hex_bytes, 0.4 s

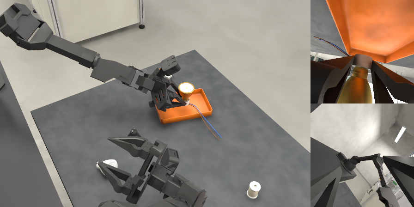R -98 583 424, -87 -23 43, 38 -88 30, 66. L 87 750 749, 79 60 13, -17 0 99, 27. Camera 808, 0 72 70, 100 0 0

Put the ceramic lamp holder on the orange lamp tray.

8008008008008008000108248177F87FC809802BF5
